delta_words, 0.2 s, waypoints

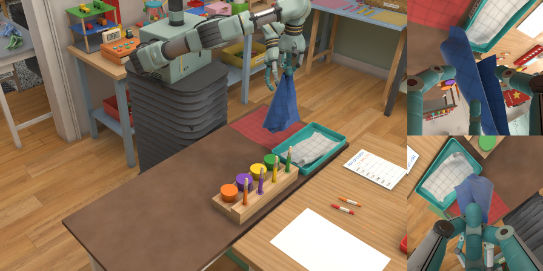R 295 650 1278, 0 100 0, -85 0 53, 15, tips 0 4 140, -16 1 132, 22 -15 127. L 295 762 1393, 14 76 -63, 98 0 21, 60, tips 0 38 146, 33 -19 147, -33 -19 147. Base. Camera 1009, -1 59 81, 100 1 0

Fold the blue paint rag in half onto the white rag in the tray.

R right 0 open 2t500507496i503492501m498503503 L right 0 close 1t500500500i500500500m500501500
